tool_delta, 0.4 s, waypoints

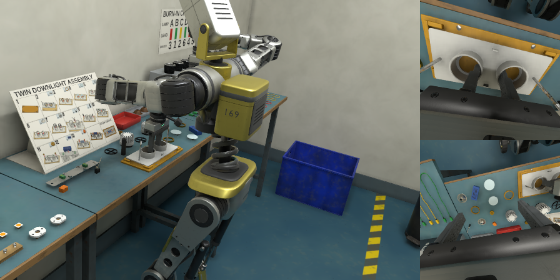R 0 445 1699, 0 100 0, -41 0 -91, 110. L -142 675 1470, -5 100 2, -43 0 -90, 38. Base. Camera 713, 5 38 92, 99 -13 0

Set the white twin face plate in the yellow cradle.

R500500500 L503501500500500500462 B500500500
